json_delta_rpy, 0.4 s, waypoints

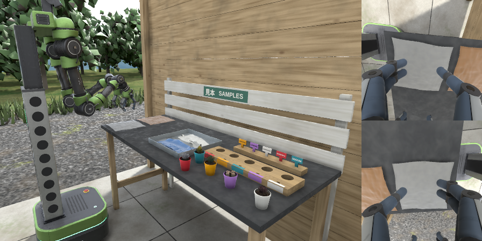R 495 -72 960, 0 0 -100, -100 -3 0, 60, tips 0 -39 145, 12 38 146, -12 38 146. L 491 101 959, 0 0 -100, 100 2 0, 60, tips 0 39 145, 12 -37 146, -12 -38 146. Base. Camera -202 -1773 1320, 56 79 -25, 82 -58 -1

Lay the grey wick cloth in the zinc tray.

{"right": {"position": {"x": -14.3, "y": -12.3, "z": -143.4}, "rotation": {"roll": -0.2, "pitch": 0.2, "yaw": -3.5}, "grip": 0.48, "thumb": {"thumb_x": 0.0, "thumb_y": -0.7, "thumb_z": 0.0}, "index": {"index_x": 0.0, "index_y": 0.4, "index_z": 0.0}, "middle": {"middle_x": 0.0, "middle_y": -0.2, "middle_z": 0.0}}, "left": {"position": {"x": -1.5, "y": -2.9, "z": -143.6}, "rotation": {"roll": -0.3, "pitch": 0.3, "yaw": -2.7}, "grip": 0.48, "thumb": {"thumb_x": 0.0, "thumb_y": 0.0, "thumb_z": -0.4}, "index": {"index_x": 0.0, "index_y": -0.4, "index_z": 0.0}, "middle": {"middle_x": 0.0, "middle_y": -0.4, "middle_z": 0.0}}, "base": {"forward": 0.0, "left": -0.2, "turn_left": 0.0}}
